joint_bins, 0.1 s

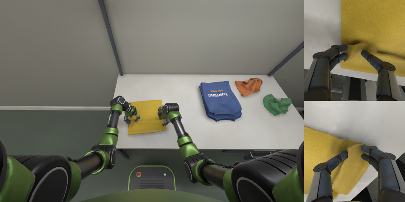R joints -14 5 82 16 -60 160, 494 -84 832, -20 0 -98, -83 -53 17, 32, tips 0 -26 145, 12 24 147, -12 24 146. L joints 0 11 73 39 -88 101, 496 152 832, -20 0 -98, 16 -99 -3, 33, tips 0 25 145, 12 -24 146, -12 -25 146. Torso joints 747. Base. Head 0 57. Camera 104 0 1739, 54 0 -84, 0 -100 0

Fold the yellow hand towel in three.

127 127 130 127 131 128 97 128 129 128 128 127 128 128 126 128 129 126 131 129 129 126 98 128 127 128 128 128 128 128 129 128 128 128 128 128 128 128
